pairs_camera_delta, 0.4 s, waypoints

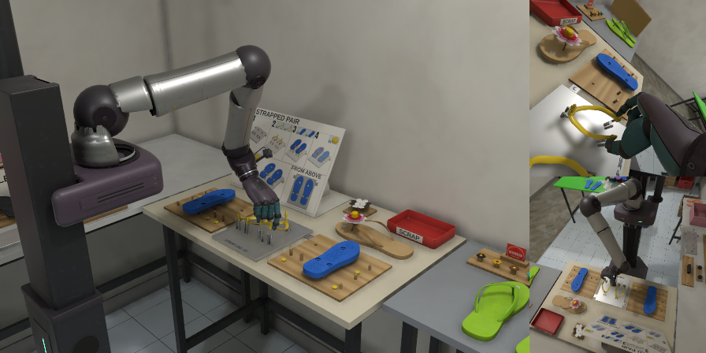R 6 132 1588, 1 93 37, 68 26 -68, 30, tips 15 15 124, 15 76 125, 7 44 64, -10 41 58, -21 41 53. Base. Camera 800, -3 -92 -38

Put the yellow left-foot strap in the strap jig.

position x=+1 y=+10 z=+4 grip=-15 thumb thumb_x=+0 thumb_y=+8 thumb_z=-1 index index_x=+1 index_y=-8 index_z=-1 middle middle_x=+0 middle_y=+0 middle_z=+0 ring ring_x=+0 ring_y=+1 ring_z=+0 little little_x=+0 little_y=+0 little_z=-1 | base forward=+0 left=+0 turn_left=+0.0
